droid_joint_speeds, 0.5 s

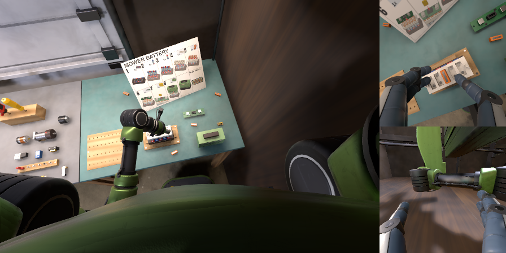R joints 0 -60 99 2 109 0, -1 -227 1275, -13 -2 99, -99 3 -13, 126, tips 0 -75 146, 12 74 147, -12 74 147. L joints -12 -14 117 31 -96 73, 412 112 1004, 36 6 -93, -43 -87 -22, 45, tips 0 32 145, 12 -30 147, -12 -30 146. Torso joints 814. Base. Head -7 68. Camera 86 -7 1794, 37 -4 -93, -12 -99 0

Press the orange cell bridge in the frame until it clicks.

[0.00, 0.00, 0.00, 0.00, 0.00, 0.00, 0.00, 0.000, 0.000, 0.000, 0.000, 0.000, 0.000, 0.000, 0.000, 0.000, -0.02, -0.18, 0.01, -0.30, 0.09, -1.36, 0.64, 0.000, 0.000, 0.000, 0.000, 0.000, 0.000, 0.000, 0.000, 0.000, 0.000, 0.000, 0.000, 0.000, 0.00, 0.00]
